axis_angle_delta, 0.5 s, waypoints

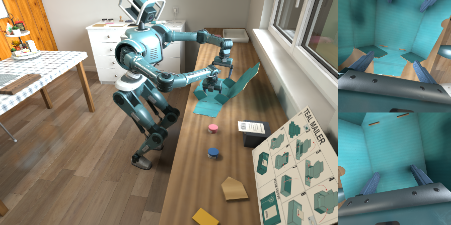R 517 -38 18, 1 38 -93, 100 -3 0, 85. L 534 105 96, -8 1 -100, -100 5 8, 108. Base. Camera 722 -1252 694, -33 76 -56, 93 37 -4

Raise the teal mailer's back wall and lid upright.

right position: -0.8 -3.5 7.0; rotation: -0.63 0.18 -0.76 8.8; gripper: 2.6
left position: 0.4 0.0 -1.8; rotation: -0.10 -0.99 0.00 2.6; gripper: 4.4
base: 0.0 0.0 0.0
